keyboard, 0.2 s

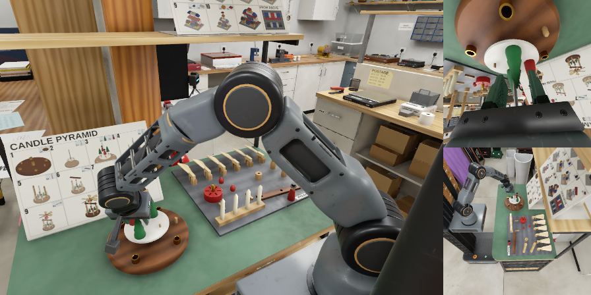R -218 488 520, -3 87 49, -100 0 -5, 40. Base. Camera 622, 1 47 88, 100 -2 0

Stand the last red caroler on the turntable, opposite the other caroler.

> d4 r50 s1
